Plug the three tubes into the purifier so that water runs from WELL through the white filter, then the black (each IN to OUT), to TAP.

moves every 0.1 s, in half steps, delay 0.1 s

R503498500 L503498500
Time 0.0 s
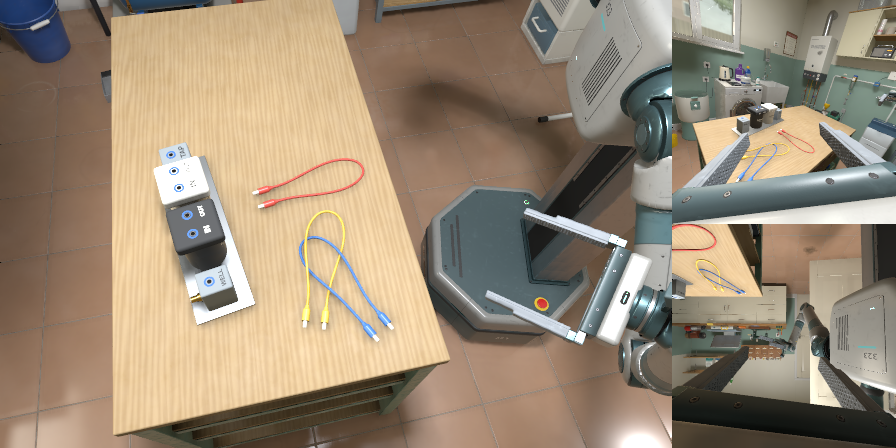C561 R574654468519523405598487516128e596707569 L569665328418521554546468583128e657728302

B503503505
B510511519
R499500498 B519521536
B527530551
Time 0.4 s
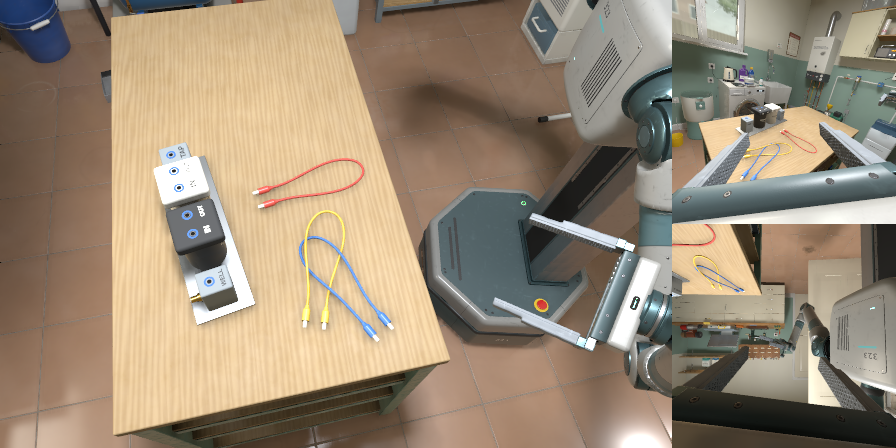C561 R571654463523523405597487520128e591707566 L571664323416521550543468585128e658728300

B532535560
B533537563
B530534559
B525528549
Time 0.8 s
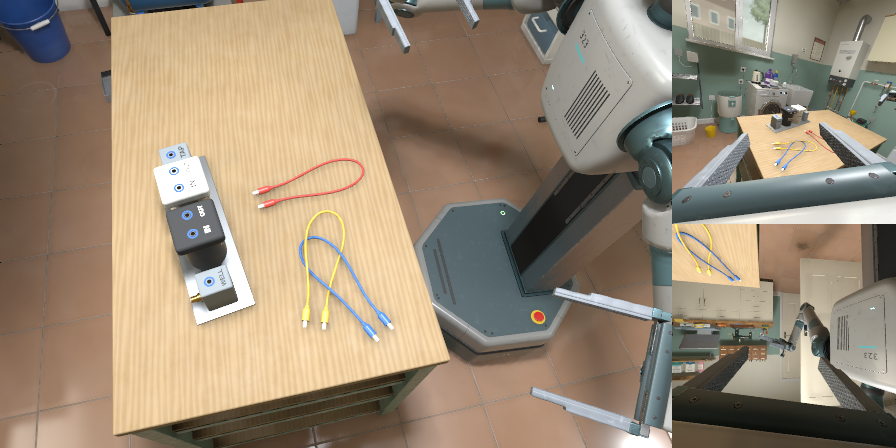C561 R553655429539523411592486537128e557707537 L577665291409521535527468591128e668728286

B517519534
B508509516
hold
hold
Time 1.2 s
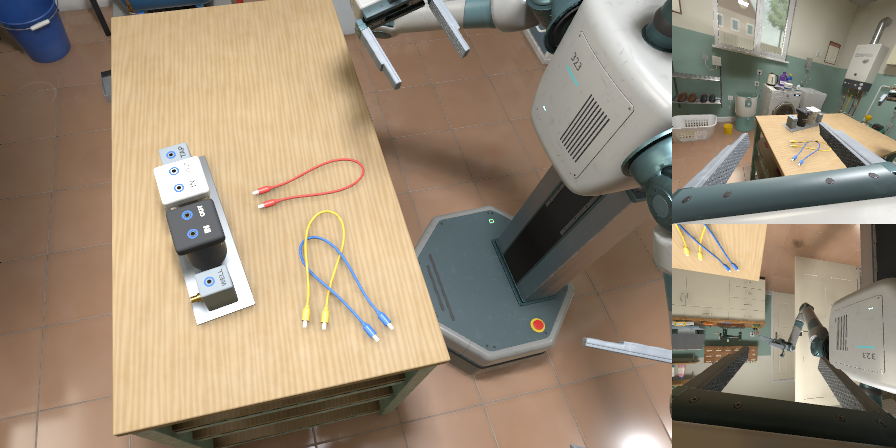C561 R548654413547524415588486545128e539707516 L584665277406521527520468592128e676728278

hold
hold
hold
hold
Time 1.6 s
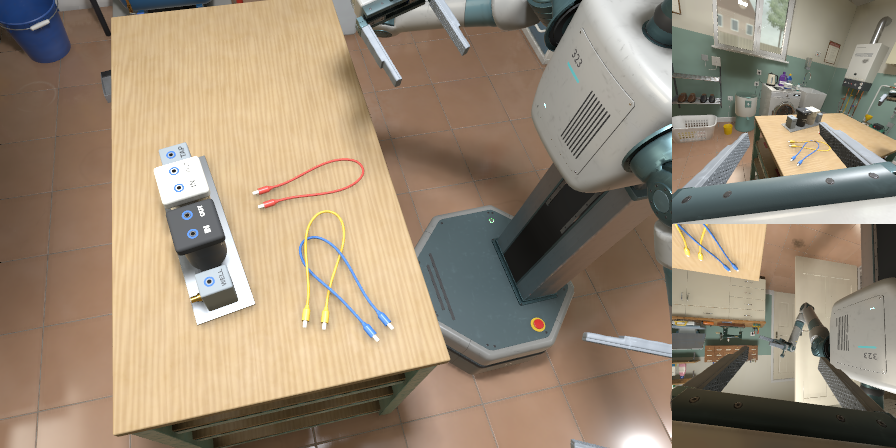C561 R548654414546523415589486544128e539707516 L584665278406521527520468593128e676728279

hold
hold
hold
hold
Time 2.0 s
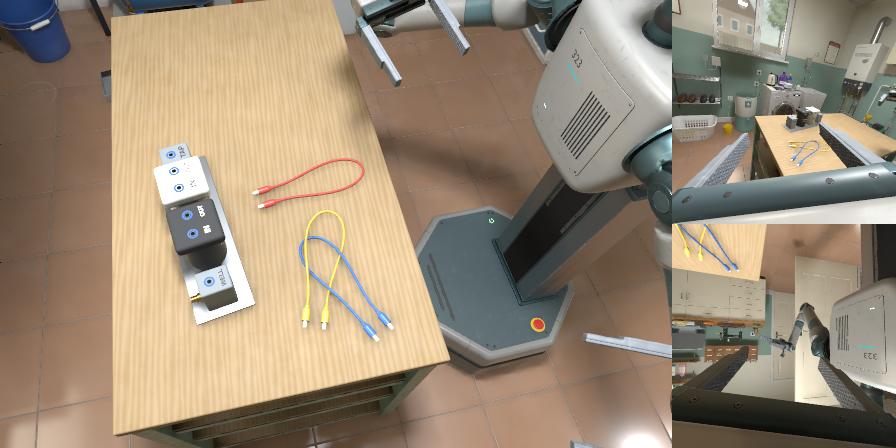C561 R548654414546523414589486544128e539707516 L584665278406521527520468593128e676728279

R497502500507506500500
R493508500516514498500
R480520499523522498500
R468532496528528498460
R457544494530532498460
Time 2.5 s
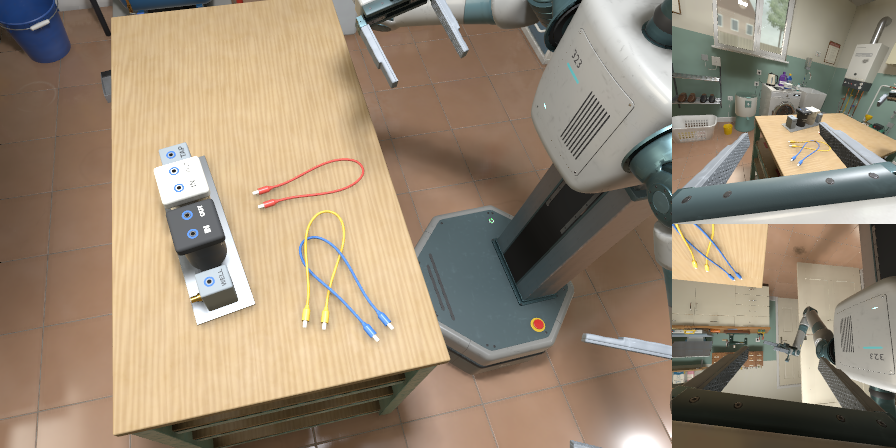C561 R546656413541530414591483537128e539703520 L584665278406521527520468593128e676728279

R447550491530534498460
R440556491530534498460
R434562490530536498460
R431566490528536498478
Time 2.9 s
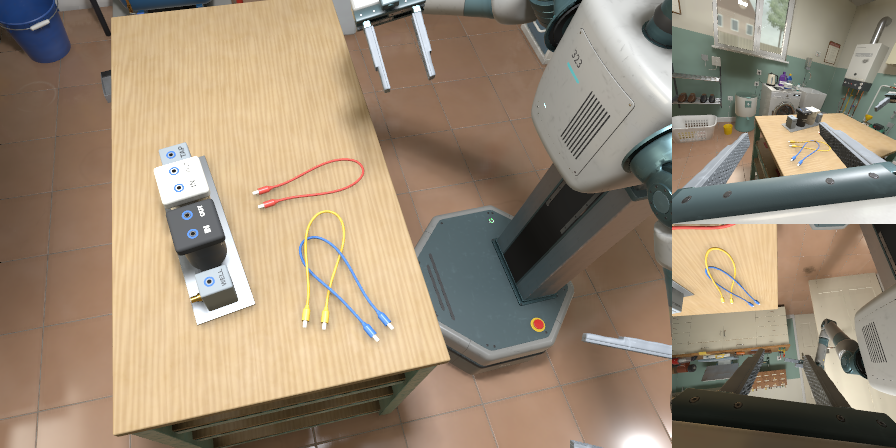C561 R538664412525545414596476516056e539696525 L584665278406521527520468593128e676728279

R430568488528538498500
R427570488526538499500
R425572487524540500500
R424574486523540501500
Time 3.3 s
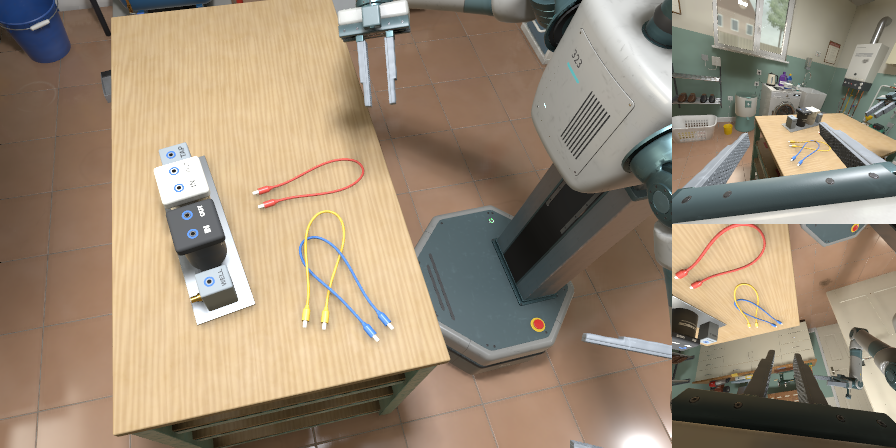C561 R525676409508558419596474490034e537693525 L584665278406521527520468593128e676728279

R424576486523542501500
R422578487523542501500
R422578487521542502500
R422578487520542503500
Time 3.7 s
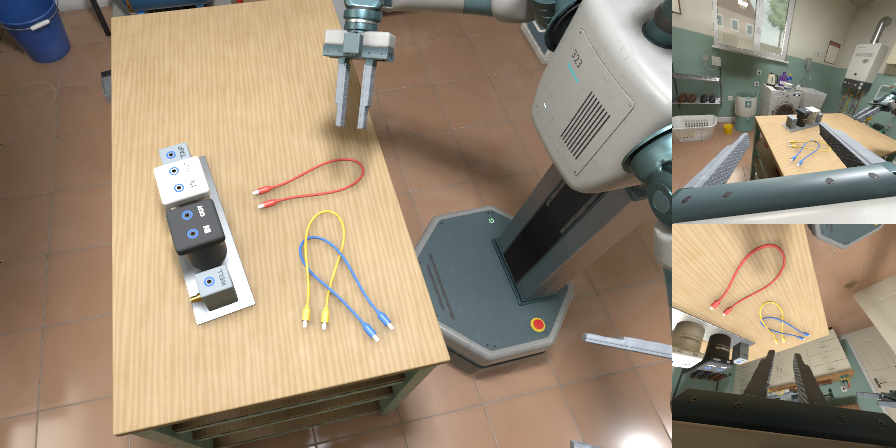C561 R512690407490569428590476464034e535693521 L584665278406521527520468593128e676728279

R422580487518544504500
R421580485516544506500
R422582484516544506500
R425582484515544507500
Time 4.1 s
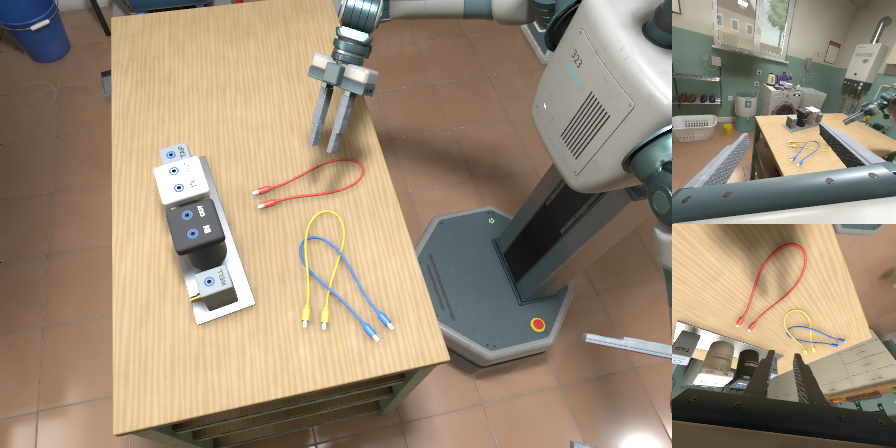C561 R498704404472576441579483441034e532697514 L584665278406521527520468593128e676728279

R425584484513544508500
R428584485514544510500
R431584485513544511500
R441578486510540510500
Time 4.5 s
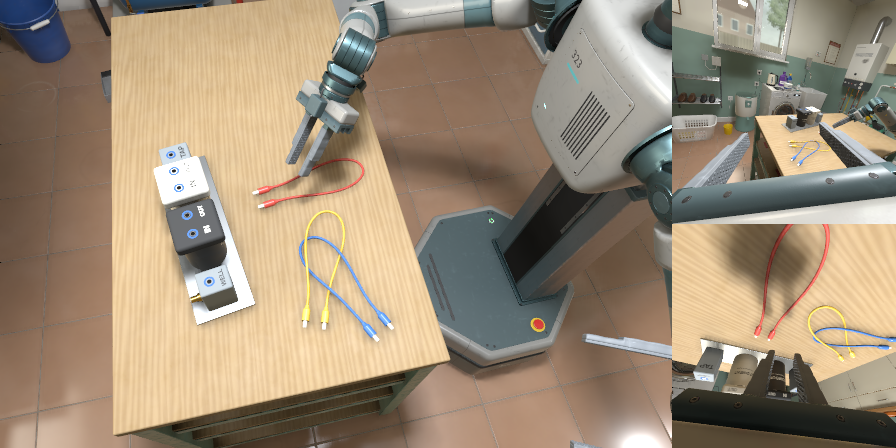C561 R484718401456579457561491421034e531703504 L584665278406521527520468593128e676728279

R450570489507536510500
R461558491506528508500
R473548492505520507500
R485528496
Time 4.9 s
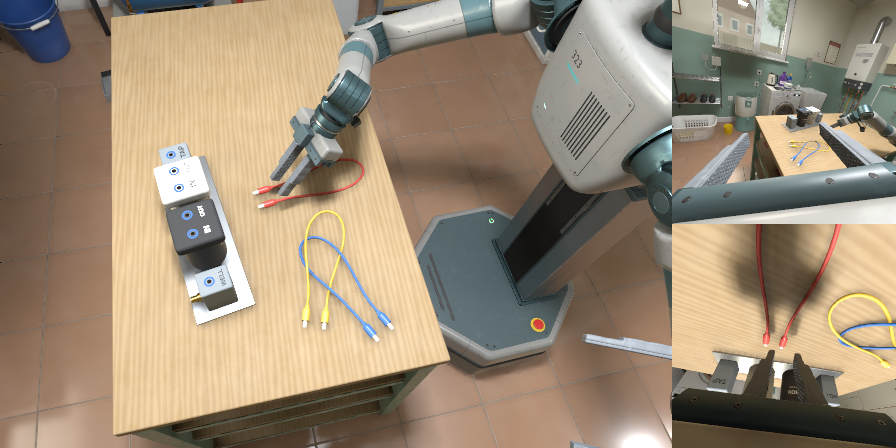C561 R475731399445578472543498410034e531710494 L584665278406521527520468593128e676728279

R494512499
hold
hold
hold
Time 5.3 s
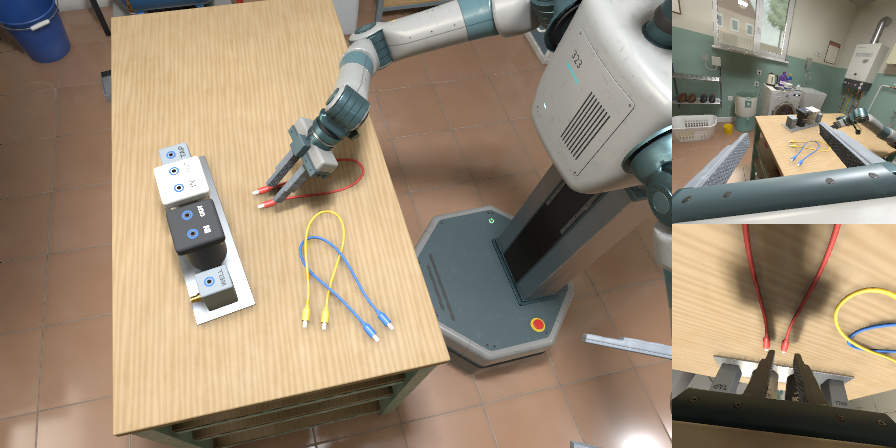C561 R473735398442578476539500408034e531712492 L584665278406521527520468593128e676728279

hold
hold
R502498503
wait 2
R494518499498502501500
R487540495498504501500
R484550492
R485544493
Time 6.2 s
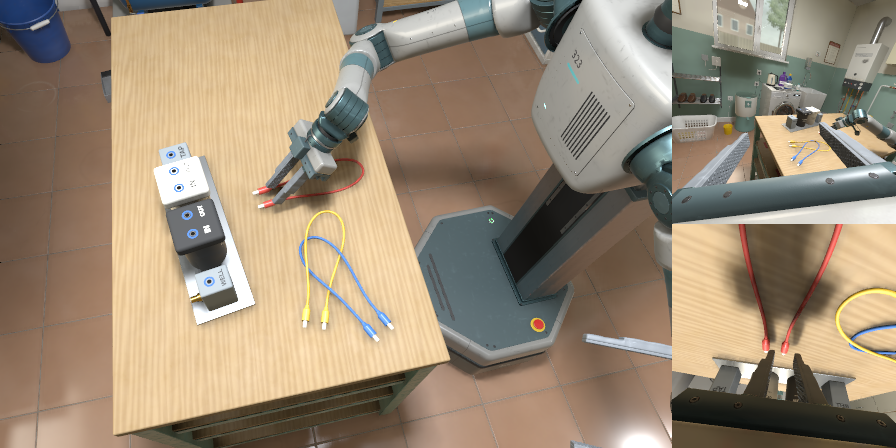C561 R472738398442578476538500407034e532713491 L584665278406521527520468593128e676728279

R490526497
hold
hold
R501498502501500502466
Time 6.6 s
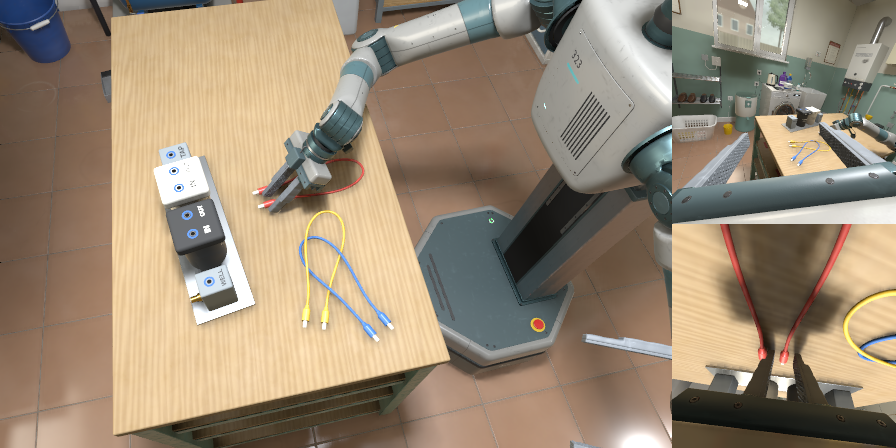C561 R469744397441577476537500407034e534715490 L584665278406521527520468593128e676728279

hold
hold
hold
hold
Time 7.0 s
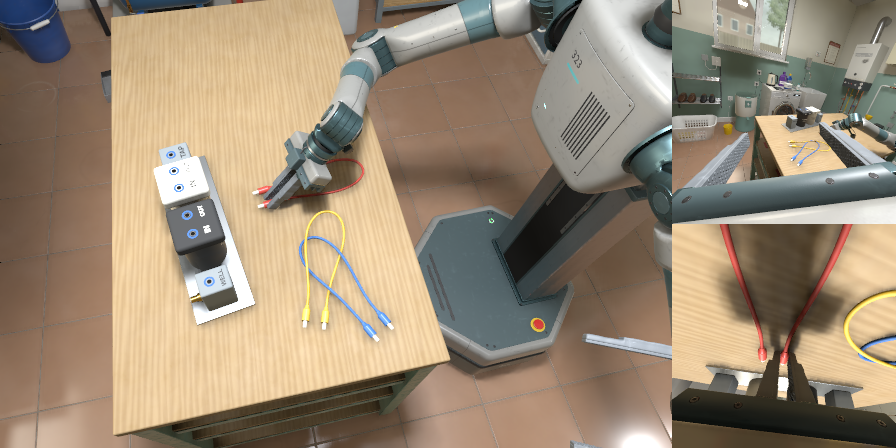C561 R469744397441577477537501407014e534715490 L584665278406521527520468593128e676728279

hold
R502478503497502500500
R502458503493504497500
R507444507487510495500
R515442511477518492500
R526436519472524488500
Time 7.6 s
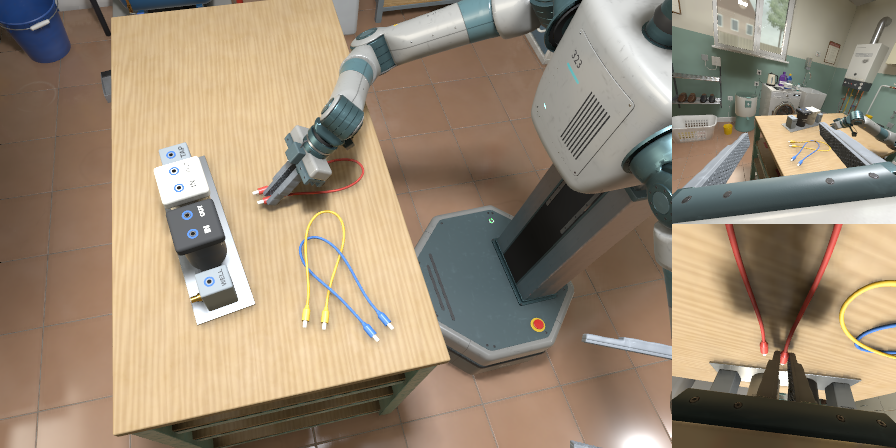C561 R470738397441577476535497406014e533714490 L584665278406521527520468593128e676728279

R533428523468528486500
R536420526467528484500
R536416526467528484500
R534414527467528484500e494488509
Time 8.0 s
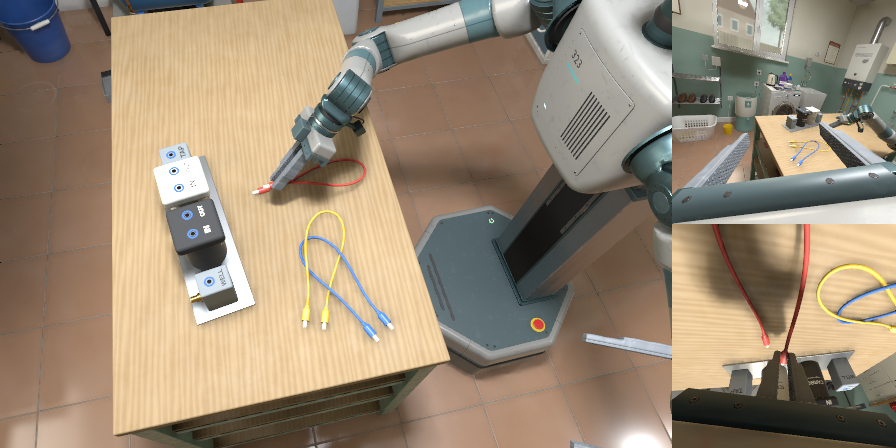C561 R475727400443577470519477405014e534715492 L584665278406521527520468593128e676728279

R531414527467528482500e485468520
R529416526467528482500e479456525
R526416526469528480500e476448532
R522420524469528480500e478448528
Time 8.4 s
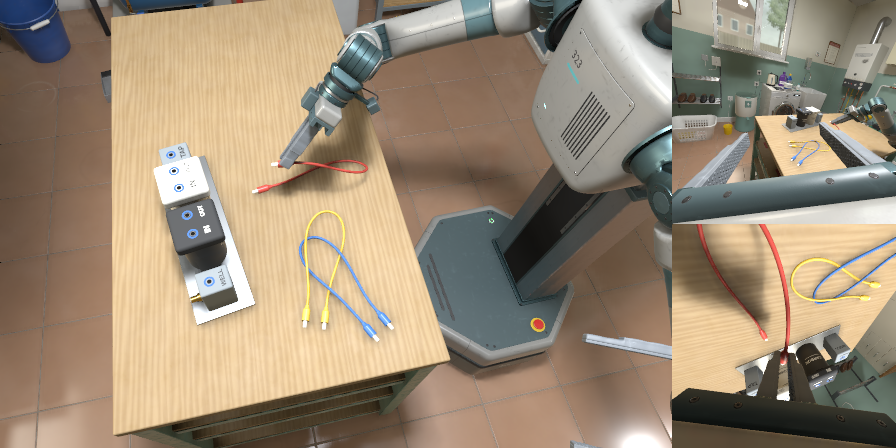C561 R480712404445576465500458409014e532711496 L584665278406521527520468593128e676728279

R516422523469528480500e479444529
R511426519468528479500e483456522
R503428518468528479500e485466510
R499434516469526478500e486462515
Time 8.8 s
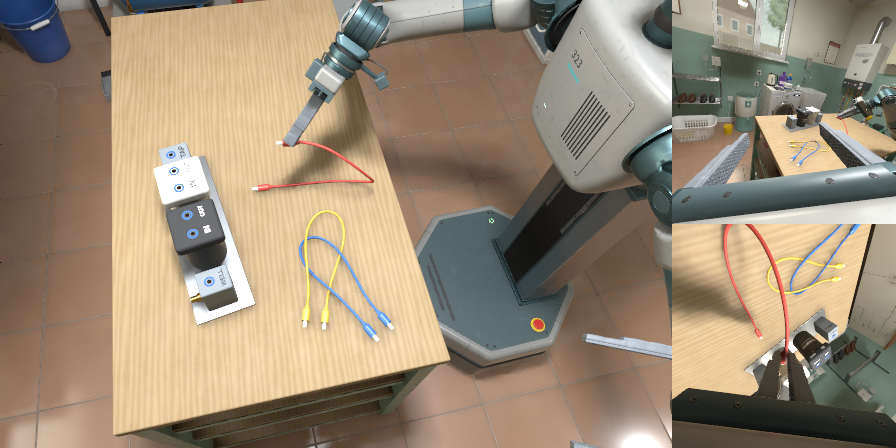C561 R483699408447575460480443421014e528702500 L584665278406521527520468593128e676728279

R494438512469526478500e486462515
R488442511469526478500e489470508
R484444509468526476500
R477450506470526475500
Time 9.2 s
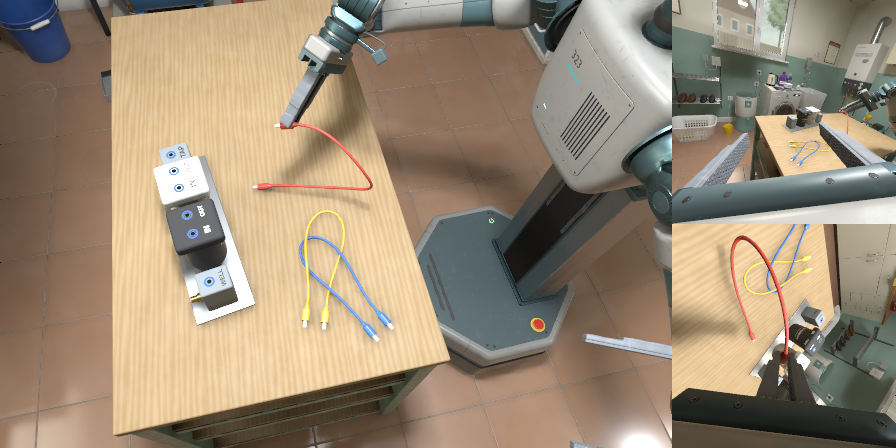C561 R482688410450574454460433437014e526696502 L584665278406521527520468593128e676728279

R473456504471526476500
R467462502471528476500
R462468498471526476500
R455472495471526474500
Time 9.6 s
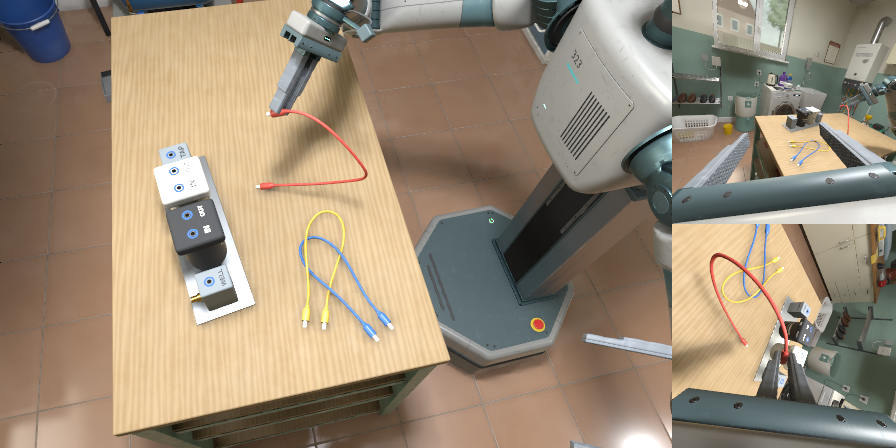C561 R477680411453572449441431457014e525695500 L584665278406521527520468593128e676728278

R449476494471526474500
R445482492471526474500
R441488490473526473500
R436496489473526473500
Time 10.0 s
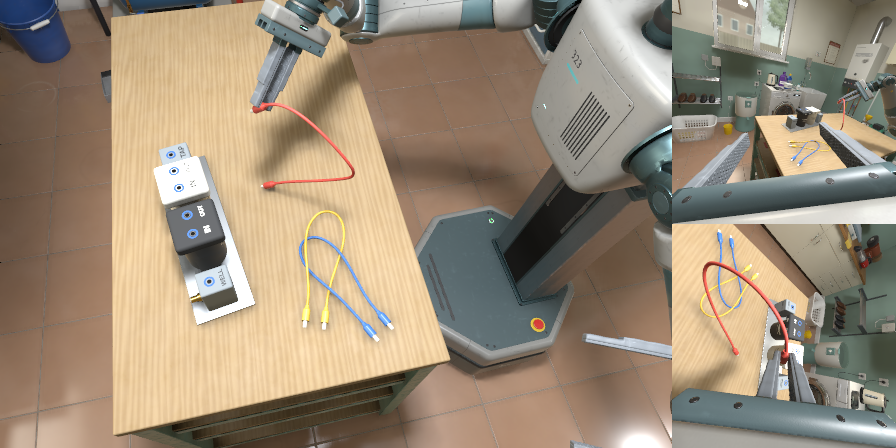C561 R469676409457570443425437479014e523695495 L584665278406521527520468593128e676728279

R431500485473526473500
R427508483473526473500
R423514481475526471500
R419522479475526471500
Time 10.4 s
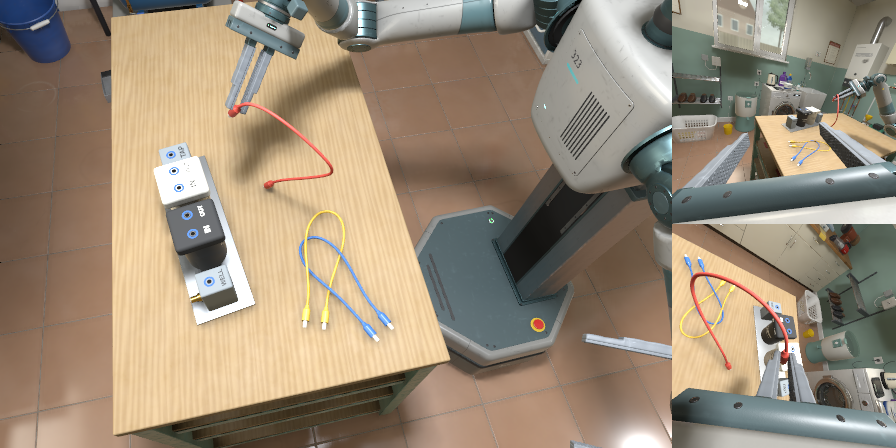C561 R457676406460568439414449500014e521695489 L584665278406521527520468593128e676728279

R415528477475524471500
R414534475475524471500
R414542475475524469500
R417550476475524469500
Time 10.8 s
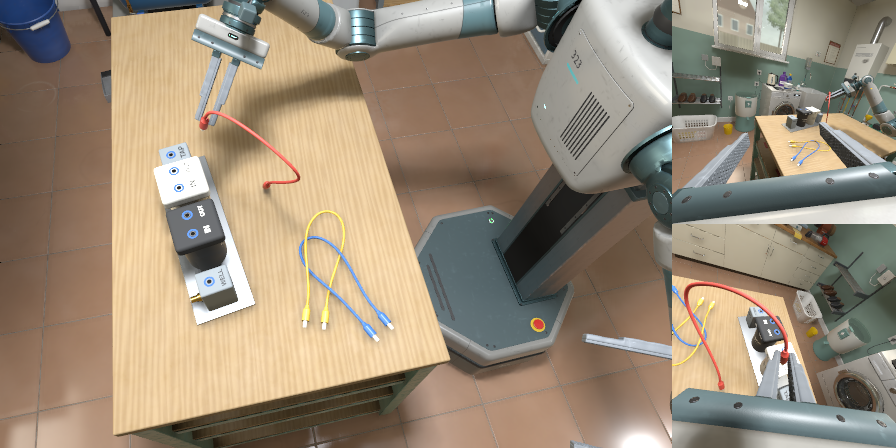C561 R442681402463565434407467519014e520694481 L584665278406521527520468593128e676728279

R422556477478524469500
R433558481480522472500
R448556485483520476500
R466550490487514482500
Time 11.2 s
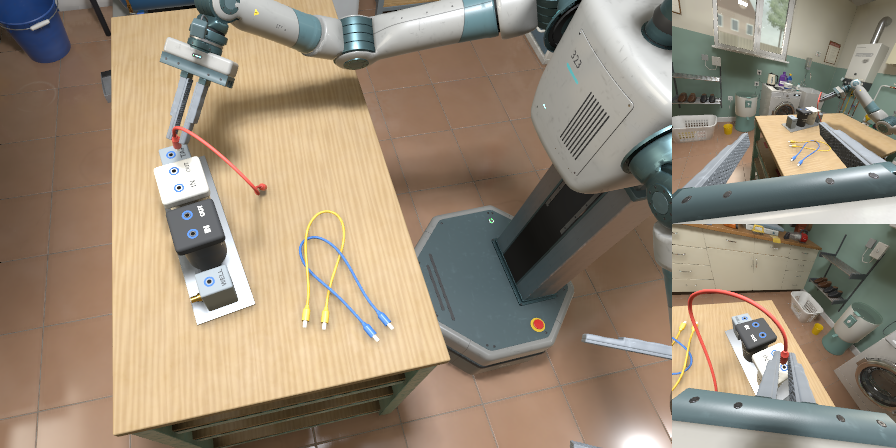C561 R428691398467563430407489534014e518692472 L584665278406521527520468593128e676728279

R479542495492510489500
R490528500
hold
hold
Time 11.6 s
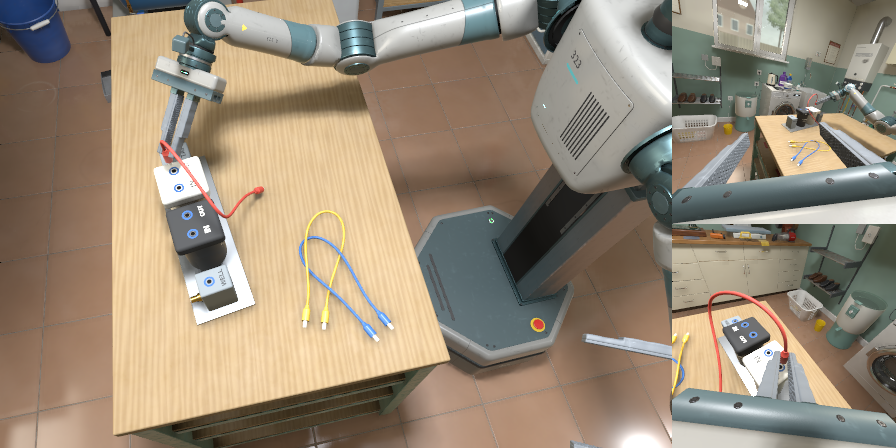C561 R423699396468561428409500541014e518693469 L584665278406521527520468593128e676728279

hold
hold
hold
hold
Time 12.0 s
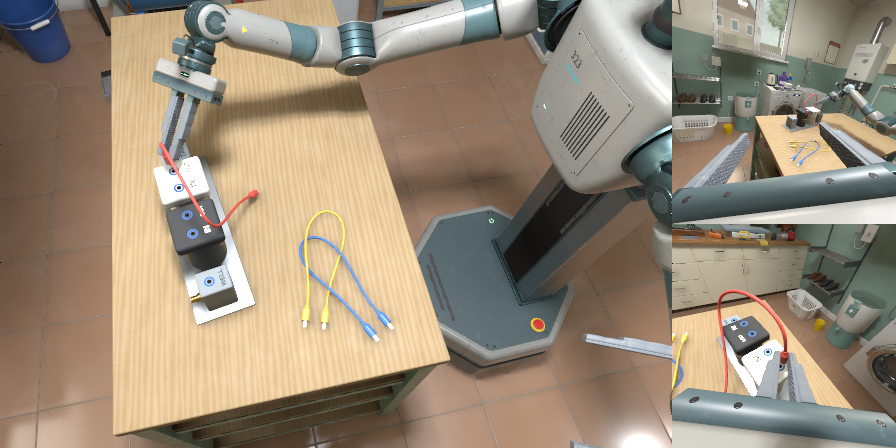C561 R423699396467562428409500541014e518693469 L584665278406521527520468593128e676728279

hold
hold
hold
hold
